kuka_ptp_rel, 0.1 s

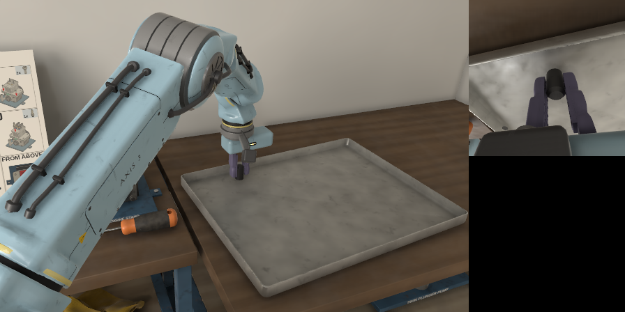R joints 49 58 13 63 -33 70 -60, 546 -452 31, 0 -1 -100, 10 -100 1, 18. Torso joints 480. Base. Camera -201 -146 507, 81 -33 -48, -36 -93 3

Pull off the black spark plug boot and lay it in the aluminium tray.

PTP_REL {A1 0.00, A2 0.07, A3 -0.01, A4 0.06, A5 0.03, A6 -0.16, A7 0.07}
GRIP(0.0)
